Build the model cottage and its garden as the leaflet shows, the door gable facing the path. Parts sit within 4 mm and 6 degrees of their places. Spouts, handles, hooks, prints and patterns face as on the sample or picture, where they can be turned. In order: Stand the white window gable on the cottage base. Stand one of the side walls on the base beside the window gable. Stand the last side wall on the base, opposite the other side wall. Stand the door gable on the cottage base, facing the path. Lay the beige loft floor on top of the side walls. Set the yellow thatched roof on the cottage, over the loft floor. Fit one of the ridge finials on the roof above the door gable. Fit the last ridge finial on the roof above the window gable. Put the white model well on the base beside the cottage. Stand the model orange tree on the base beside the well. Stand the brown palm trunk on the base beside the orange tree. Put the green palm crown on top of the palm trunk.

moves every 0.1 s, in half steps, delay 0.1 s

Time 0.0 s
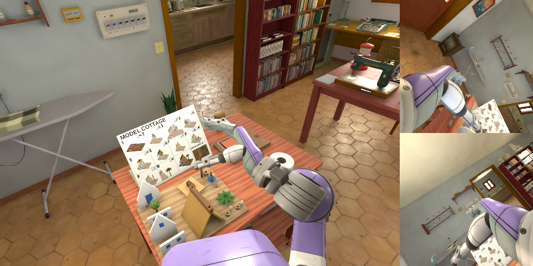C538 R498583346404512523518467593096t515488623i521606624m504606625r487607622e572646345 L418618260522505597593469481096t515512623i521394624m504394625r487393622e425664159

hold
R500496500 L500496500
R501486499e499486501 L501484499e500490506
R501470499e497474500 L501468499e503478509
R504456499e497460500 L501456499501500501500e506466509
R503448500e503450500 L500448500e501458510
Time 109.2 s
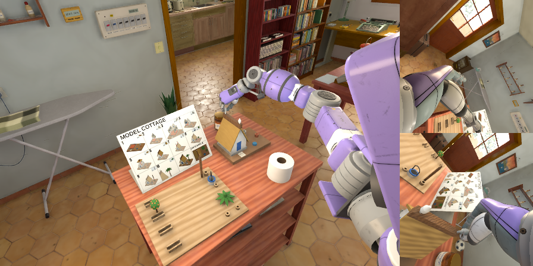C538 R522643477483590541405496470002t516533624i517555626m506545563r490543556e596605409 L477584267478505597592469523096t515512623i521394624m504394625r487393622e528635185

R500510500
R500514500
R501518501500500500500
R501518501
R501516501
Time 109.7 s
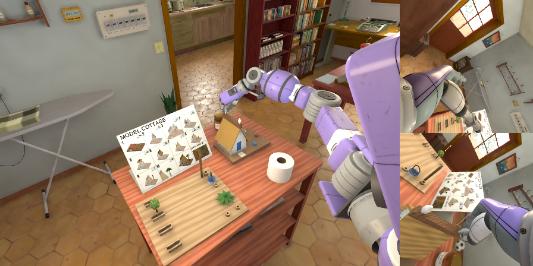C538 R522645477483589541405495470002t516533624i517555626m506545563r490543556e597605409 L477584267478505597592469523096t515512623i521394624m504394625r487393622e528635185

hold
hold
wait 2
R499506501497500494500
R497506503493500490500
R494504506487500484500
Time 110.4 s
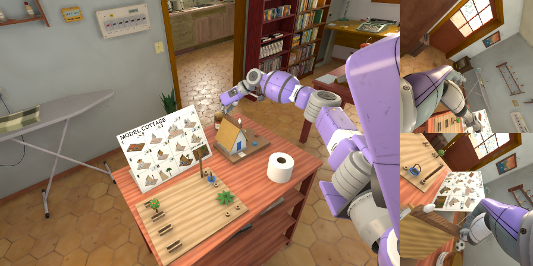C538 R522646477484590541405496470002t516533624i517555626m506545563r490543556e596605409 L477584267478505597592469523096t515512623i521394624m504394625r487393622e528635185

R493502507486500480500
R491502506486500480500
R494502503489500483500
R496502501490502487500
R496502501493502490500
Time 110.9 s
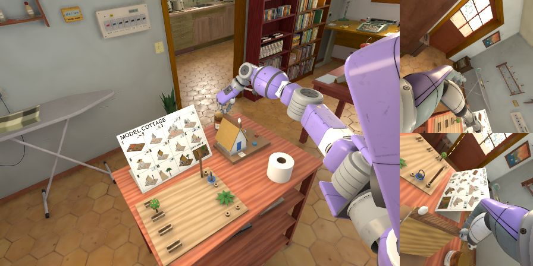C538 R521646478495595532405505470002t517533624i517555626m506545563r490543556e581602410 L477584267478505597592469523096t515512623i521394624m504394625r487393622e527635185

hold
hold
hold
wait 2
R500502500500500503500
R503502500501500507500
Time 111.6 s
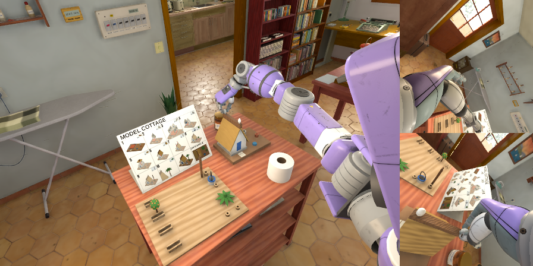C538 R521646478501596528405509471002t517533624i517555626m506545563r490543556e574601409 L477584267478505597592469523096t515512623i521394624m504394625r487393622e528635185

R506502500503500511500
R504502499503500514500
R504502499503500511500
R504502499501500507500t502512497
hold
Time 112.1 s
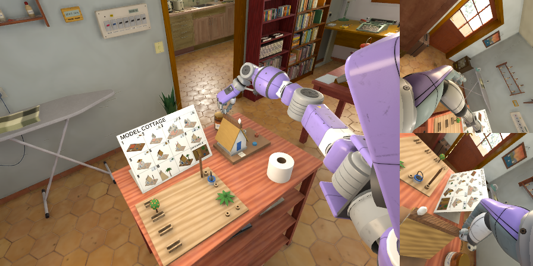C538 R522646478492595530404502471002t517533624i517555626m506545563r490543556e583603410 L477584267478505597592469523096t515512623i521394624m504394625r487393622e528635185

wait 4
R500500500t501506499i500494498
Rt500499500i500499500
Ri500501500
R500498500t500499500i500502500
R500486500t500498500i500502500
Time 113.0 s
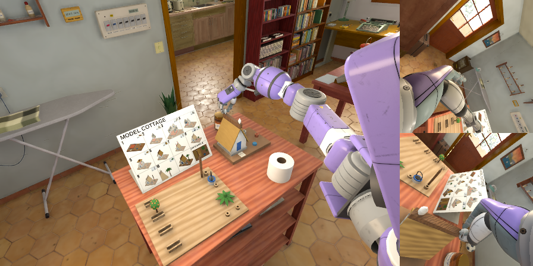C538 R522646477491595530404500471005t516531624i517556626m506545563r490543556e585603410 L477584267478505597592469523096t515512623i521394624m504394625r487393622e528635185

R499470499499502501500t500497500i500503500
R494462489494510503500t500492500i499511500m500499504r500498504
R493464479487518504500t500488500i499515500r500497506
R489478466482526507500t499484500i499518499m500499508r500498507
R485496456477530508500t499482500i499518499r500499506
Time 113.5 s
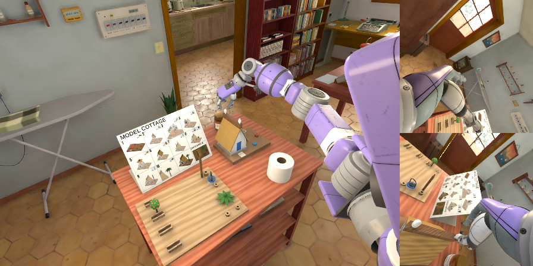C538 R521638474491596526402497480021t516521625i516570626m506544566r490541560e587603410 L477584267478505597592469523096t515512623i521394624m504394625r487393622e527635185

R483514446477530508500t499489500m500500506r500500504e552520496 Le501500499
R481522438477530508500t500496500
R479528431477530508500t500501500m500500502r500500501
R479532428476530507500m500500501r500500501
R478534426474530508500
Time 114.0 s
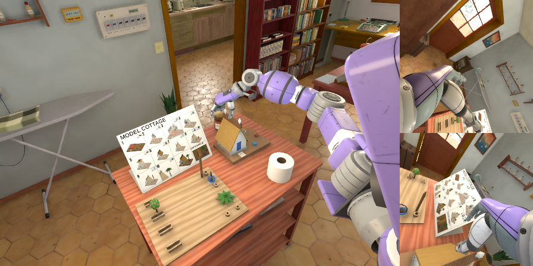C538 R516642461490599511401489505041t515508625i515585625m506544573r490540565e600607409 L477584267478505597592469523096t515512623i521394624m504394625r487393622e528635185

R477534425474530508500
R478534426476530510500
R478536423476530510500e530504493
R479534425474530508500e520504495
R478534426476530507500e511502497
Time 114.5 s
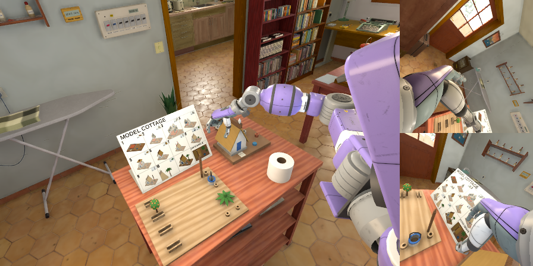C538 R510651441483598494407486534040t515509625i515585625m506544574r490540566e609607407 L477584267478505597592469523096t515512623i521394624m504394625r487393622e528635185

R478536426476532507500
R479536428477532508500
R482536436476530510500
R484540443474530508500
R486548452476530507500
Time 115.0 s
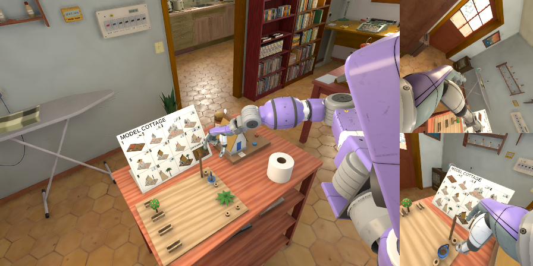C538 R504661421471593479422490562040t515509625i515585625m506544574r490540566e611607406 L477584267478505597592469523096t515512623i521394624m504394625r487393622e528635185

R488554456477530508500e489518503 Le500498500
R492556469480526508500e487518501
R496552482483522506500e490516501
R499542493489514503500
R499530499494508500500
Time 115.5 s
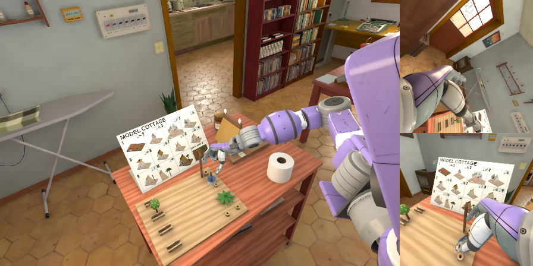C538 R501674412460587471438498579040t515509625i515585625m506544574r490540566e608610407 L477584267478505597592469523096t515512623i521394624m504394625r487393622e528635185

R500516500
hold
hold
hold
hold
R501514501499502501500t500504500i500494500
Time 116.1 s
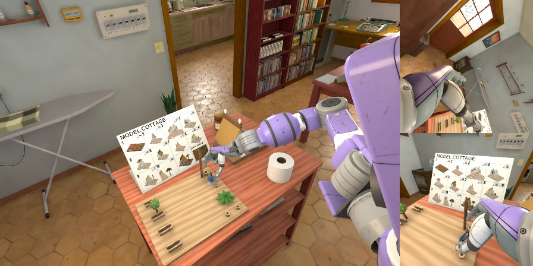C538 R501677412460587471440499580040t515509625i515585625m506544574r490540566e607611407 L477584267478505597592469523096t515512623i521394624m504394625r487393622e528635185

R503528503
R503540503i500494500e487496504
R501542501500502500500t500503500i500495500e476490507
R501542499t500503500i500495500e473490507
R500540500t500503500i500496500e474496505
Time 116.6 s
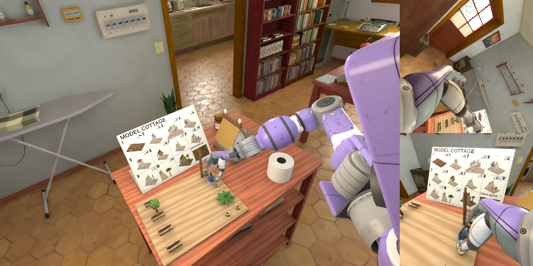C538 R502685412459586471441499581032t515514625i515577625m506544574r490540566e604611408 L477584267478505597592469523096t515512623i521394624m504394625r487393622e528635185

R500532500t500504500i500496500e479498504
R500524500t500504500i500496500e483500503
R500514500t500505500i500496500e489496503
Rt500505500i500496500e494502500
Rt500505500i500496500
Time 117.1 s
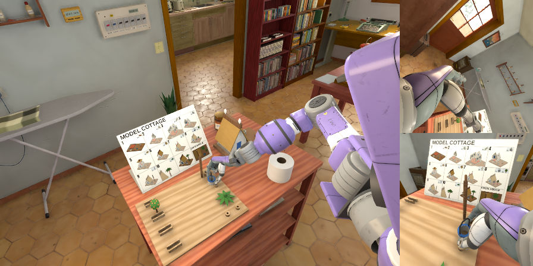C538 R502691412459586471441499581023t515520625i515571625m506544574r490540566e599610409 L477584267478505597592469523096t515512623i521394624m504394625r487393622e528635185

Rt500505500i500496500
Rt500503499i500497499
Rt501508498i501493498m500500498r500500498
Rt501512497i502488497m500500497r500500497
Rt501513497m500500497
R500496500i501487497m500500497r500500497
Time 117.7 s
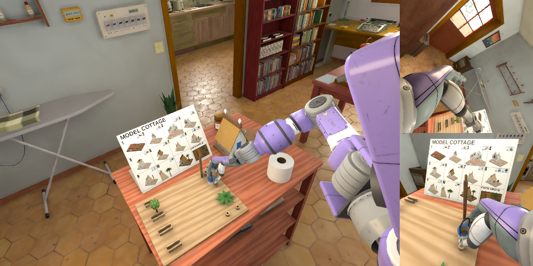C538 R502691412459586471441499581019t515523624i516569625m506544572r490541564e599610409 L477584267478505597592469523096t515512623i521394624m504394625r487393622e528635185

R500482500m500500497r500500497
R500464500m500500497e514486500
R501444499500504500500m500500497r500501497e523482497
R503428500500508500500e531484495 Le503498497
R501408501500514500500m500500497r500501497
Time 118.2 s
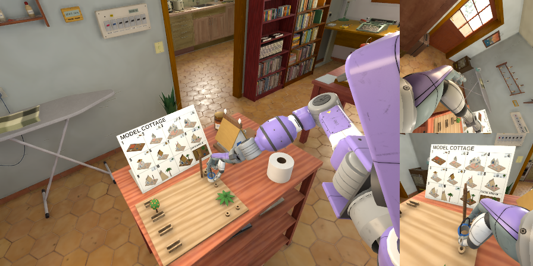C538 R502686412459586471442499581018t515523624i515568625m507544568r490541560e602608408 L477584267478505597592469523096t515512623i521394624m504394625r487393622e528634185

R503394503500520500500
R504384504500522500500
R507386507500524500500m500501498r500501498
R510386513500526500500
R511388520500528500500e507506499
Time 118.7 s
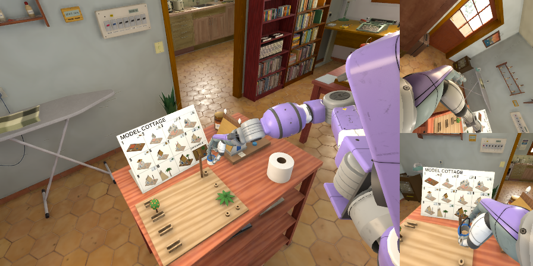C538 R503657414454586479457499590018t515523624i515568625m507544564r490542557e610605406 L477584267478505597592469523096t515512623i521394624m504394625r487393622e528634185

R517392528500526500500
R522398540500524500500
R532414558500522500500
R540432575500520500500
R549464590500520500500
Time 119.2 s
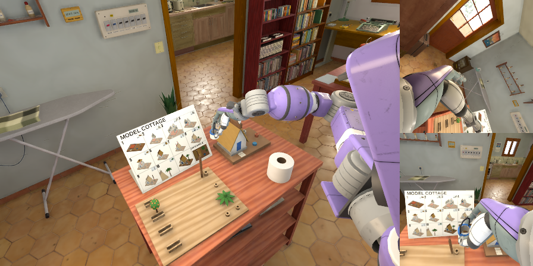C538 R508631423451586490478499598019t515523624i515568625m507545563r490543555e612605406 L477584267478505597592469523096t515512623i521394624m504394625r487393622e528634185

R556490597500520500500e533508488
R563506595500520500500e531510486
R569512590501522501500e537510483
R578512586501522501500e538506482
R586514576500520500500e543504478
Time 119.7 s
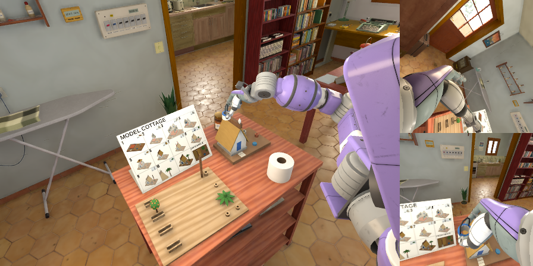C538 R523627446449586498496500600019t515523624i515568625m507545563r490543555e619606403 L477584267478505597592469523096t515512623i521394624m504394625r487393622e528634185

R596514566500520500500e547508474
R599520555501520499500e547514471
R594532545501520501500
R583560533500518500500
R566582525500520500500
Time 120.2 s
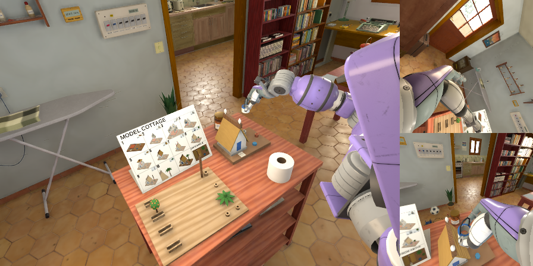C538 R547633462450586507513499599019t515523624i515568625m507545563r490543555e631609395 L477584267478505597592469523096t515512623i521394624m504394625r487393622e528634185

R549598519501522499500e520524480 Le501500499
R532608513500524500500e507532490 Le503500497
R521612507500526500500e496534496
R516616504500526500500e487540501
R508610503500524500500
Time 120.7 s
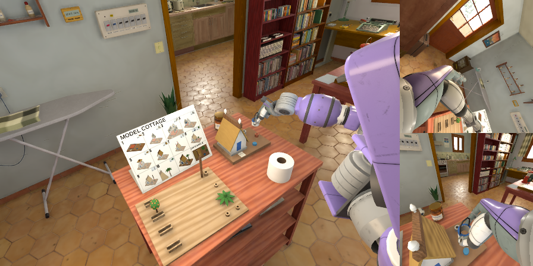C538 R559657467452586517532499595019t515523624i515568625m507545563r490543555e636616391 L477584267478505597592469523096t515512623i521394624m504394625r487393622e528634185

R504598501500520500500
R501582499499514499500
R500556500499508499500
R500538500500506500500t500512498
R501520499
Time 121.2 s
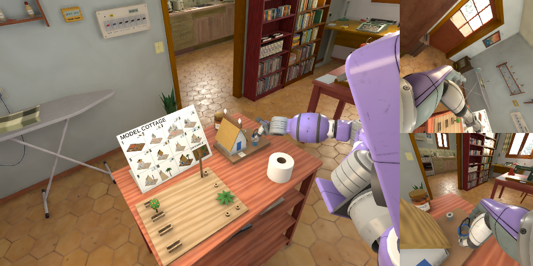C538 R560679468455586523546500589019t515523624i515568625m507545563r490543555e631623392 L477584267478505597592469523096t515512623i521394624m504394625r487393622e528634185

hold
hold
hold
hold
R500502500499504499500
R500506503497508497500
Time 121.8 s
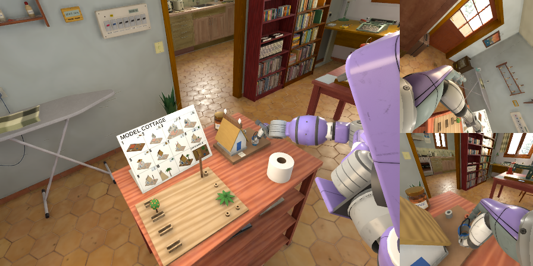C538 R560683467455586525548500588019t514523624i515568625m507545563r490543555e631624392 L477584267478505597592469523096t515512623i521394624m504394625r487393622e528634185

R500510503
R500512500499504499500
R500512500
R500512500
R500514500
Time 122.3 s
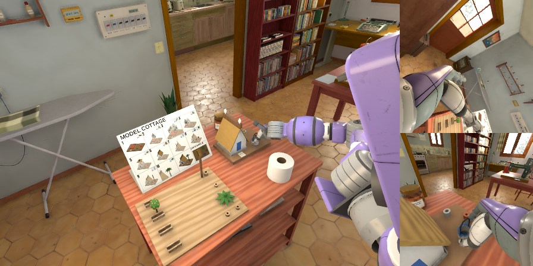C538 R561685468458587525551500586019t514523624i515568625m507545563r490543555e629625394 L477584267478505597592469523096t515512623i521394624m504394625r487393622e528634185

R500514500
R500508500
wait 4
Rt501506499i501494499
R500500500t499500500i500499500
Rt500499500i500501500
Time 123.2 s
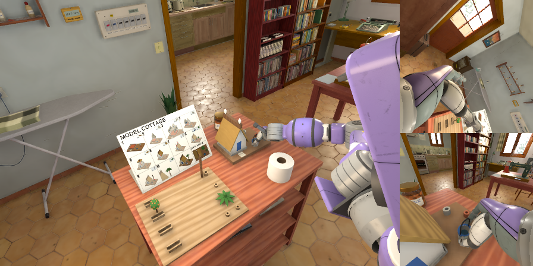C538 R561688468458587525551500586019t514522624i515568625m507545563r490543555e628626394 L477584267478505597592469523096t515512623i521394624m504394625r487393622e528634185

Rt500499500i500502500
Rt500498500i500502500
R500498500t500497500i500503500
R499484501t500492500i500508500m500499504r500499504
R499466501501498499500t501489500i500513500m500498507r500497506e507492499
R499442501501492496500m500498507r500497507e510484499
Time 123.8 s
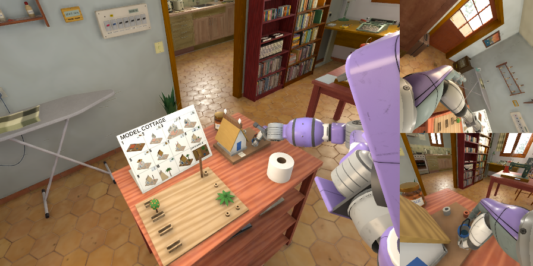C538 R561687468458587525551500586027t514517625i515574625m507544564r490542556e629625394 L477584267478505597592469523096t515512623i521394624m504394625r487393622e528634185

R496424499503486492500m500500506r500499506e516470499
R492404494503480489500t500499500m500501504e513462502
R483394489504476484500m500501503r500501503e511458503
R475392483504472484500e506460506
R465396476506470483500r500500501e497462508 Le499502501
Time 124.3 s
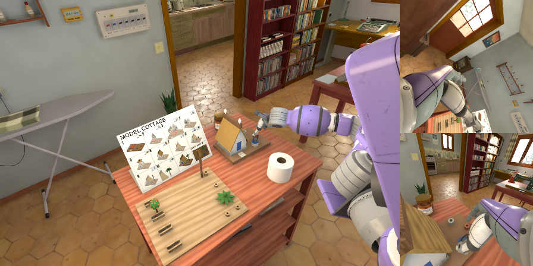C538 R559666467462590522540494592040t515509625i515584625m507543573r490540565e632618393 L477584267478505597592469523096t515512623i521394624m504394625r487393622e528634185

R454404467506468483500e489468511
R442410458504468482500
R434428450504468482500
R427440443506466480500
R423458439506466480500
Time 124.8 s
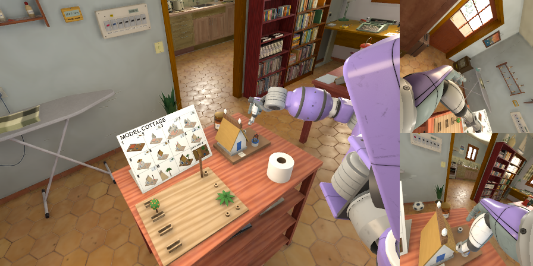C538 R547643457471594517511486598040t515509625i515584625m507544574r490540566e628609397 L477584267478505597592469523096t515512623i521394624m504394625r487393622e527635185

R416470434506466483500
R413484431506468483500
R410492429506470483500
R412502430504474484500
R410508429503474486500
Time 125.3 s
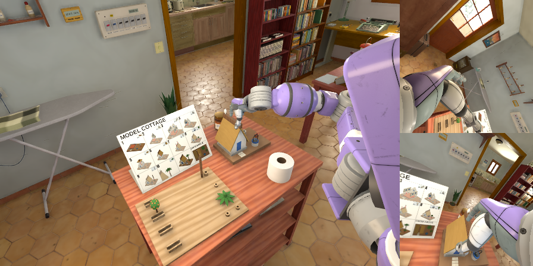C538 R526636441482597515480482596040t515509625i515584625m507544574r490540566e615604405 L477584267478505597592469523096t515512623i521394624m504394625r487393622e527635185

R412514430503476486500
R410520429504476487500
R410524429504476487500
R413524429504476487500
R414524430503478489500
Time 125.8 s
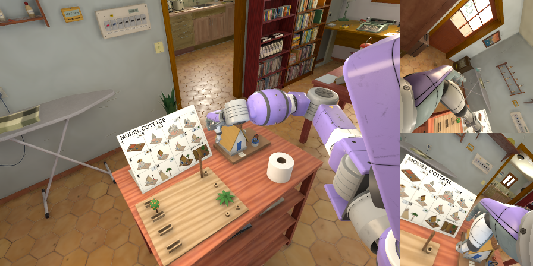C538 R503640423492598516458482589040t515509625i515584625m507544574r490540566e592603410 L477584267478505597592469523096t515512623i521394624m504394625r487393622e527634185

R414524430503478489500e400498495
R414524430504478487500
R412522430504476487500
R414526430503478489500
R413524429503478489500
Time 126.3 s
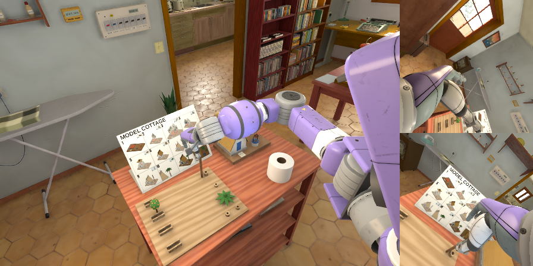C538 R483645407499598518441485579040t515509625i515584625m507544574r490540566e566603408 L477584267478505597592469523096t515512623i521394624m504394625r487393622e528634185

R413524429503478489500
R414526430504478487500e413500454
R416530431504476487500
R419538431504474487500
R428556439504474487500
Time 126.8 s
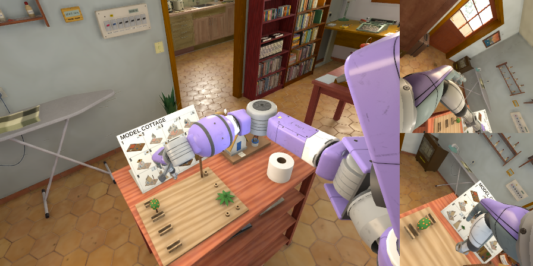C538 R461652389507598521425491566040t515509625i515584625m507544574r490540566e541605397 L477584267477505597592469523096t515512623i521394624m504394625r487393622e528634185

R438570449504472487500
R458576466504476487500
R478570483503482492500
R492556494501488496500e490516487
R499538499501494499500
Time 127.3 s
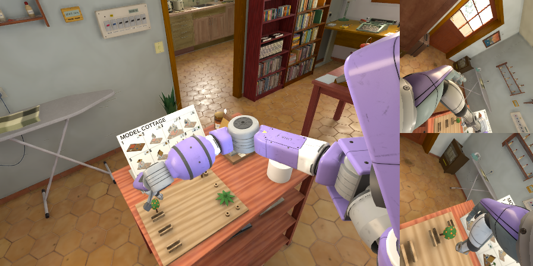C538 R445669376514595527411500546040t515509625i515584625m507544574r490540566e528611385 L477584267478505597592469523096t515512623i521394624m504394625r487393622e528634185

R500518500
hold
hold
hold
hold
R499510499t500504500i500495500
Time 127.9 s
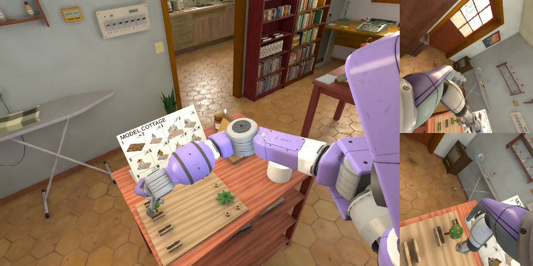C538 R445674376513595528410500544040t515509625i515584625m507544574r490540566e528612384 L477584267478505597592469523096t515512623i521394624m504394625r487393622e528634185

R497522500501502501500
R497532500t500504500i500495500
R499532501t500503500i500495500
R500528500t500503500i500495500
R500520500t500504500i500495500
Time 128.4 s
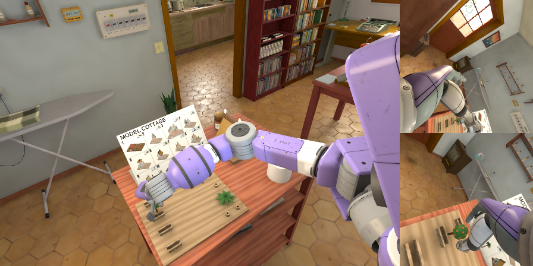C538 R445679376513595528411499545032t515514625i515578625m507544574r490540566e527615383 L477584267478505597592469523096t515512623i521394624m504394625r487393622e528634185

Rt500504500i500495500
R500504500t500504500i500495500
Rt500505500i500495500
Rt500505500i500495500
Rt500505500i500495500
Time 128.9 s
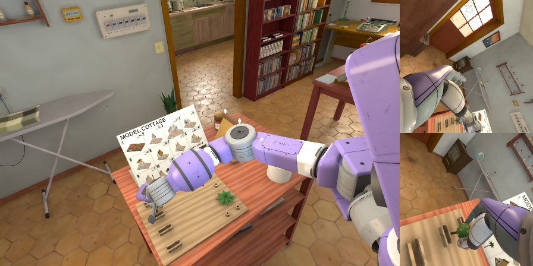C538 R445682376513595528411499545024t515519625i515571625m507544574r490540566e527617382 L477584267478505597592469523096t515512623i521394624m504394625r487393622e528634185

Rt500502500i500498500
Rt501507498i501494498m500500499r500500499
Rt501512497i502489497m500500497r500500497
Rt501513497i502487497
Rt501513498m500500497r500500497
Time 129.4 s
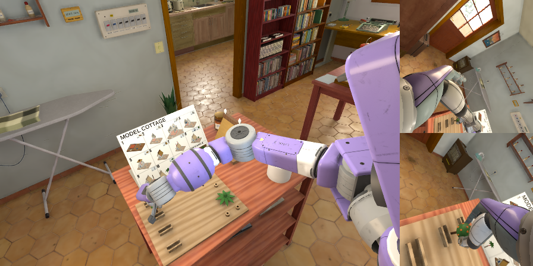C538 R445682376513595528411499545019t515522624i516568625m507544572r490540564e527617382 L477584267478505597592469523096t515512623i521394624m504394625r487393622e528634185

R500496500t501511498i501489497m500500497r500500497
R500482500t500507499i500493498m500500497
R500462500t500505499i500495499m500500497r500500497
R501442501m500500497
R503426503500504500500i501494499m500501498r500501498
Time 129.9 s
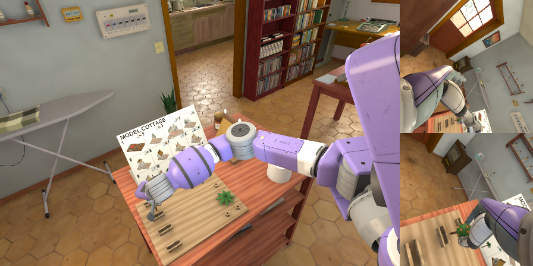C538 R445678376513595528410499545019t515522624i515568625m507544568r490540560e527615383 L477584267478505597592469523096t515512623i521394624m504394625r487393622e528634185

R510406510499506499500e507454516
R515394516499508499500e514448520
R528390529500508500500t501507499r500501500e525450529
R538394536500508500500e531456531
R549408547500508500500t501508499i501492498m500500499r500501499e544460539
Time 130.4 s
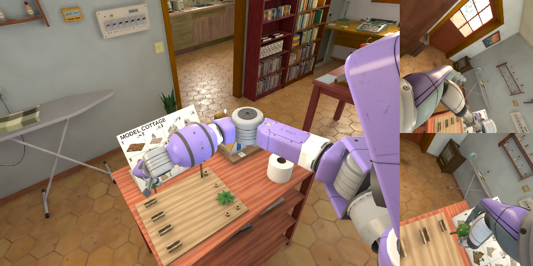C538 R449652380514595527413499549020t515522624i515568625m507545566r490542558e531604388 L477584267478505597592469523096t515512623i521394624m504394625r487393622e528634185

R556418554500510500500t501509499i501491498e552468541
R567428563500510500500t500510498i501489497m500500498r500501498
R574440567500510497500t501512497i502488497
R579448574500510497500t501513497i502487497
R581458577500510497500m500500499
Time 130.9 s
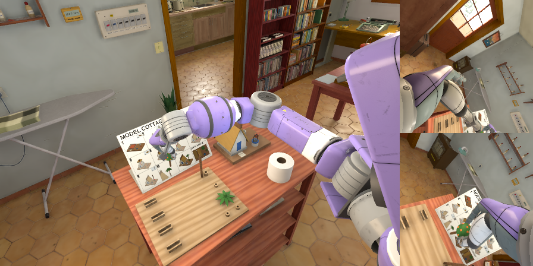C538 R466633395516595526417499556019t515522624i515568625m507545564r490543556e545597399 L477584267478505597592469523096t515512623i521394624m504394625r487393622e528634185

R583468579500508500500
R584474577500508500500t501509499i501491498r500500499
R586480579500508500500t500505499i500495499r500499500
R586482581500508497500m500500501r500499501
R584484580500506497500t501506499m500500502r500499502
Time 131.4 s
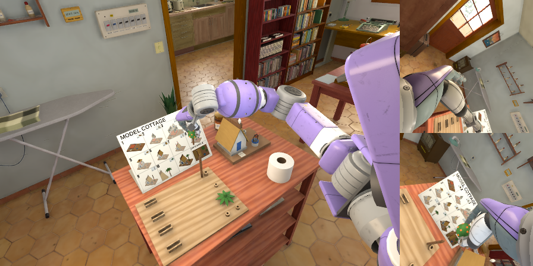C538 R488626415518595525422499562020t515522624i515568625m507545563r490543556e566598408 L477584267478505597592469523096t515512623i521394624m504394625r487393622e528634185

R584486577500506500500t501507499i501494499
R586486579500508500500t501506499
R586484579500508500500
R584484580501508499500t500507499m500500501
R584486580501508499500t500506499e562518498
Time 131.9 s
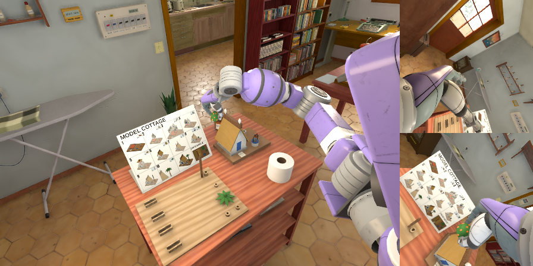C538 R510622435520595523426499567020t515522624i515568625m507545565r490542558e587601410 L477584267478505597592469523096t515512623i521394624m504394625r487393622e528634185

R586488579500508500500t500507499i501493498e558520496
R586492579500508500500e554520495
R584498580500508500500t501508499i501492498m500500499e550518491
R586508581501508499500t501510498i501491498r500501499
R584516577501508499500t501511498i501490498m500500498
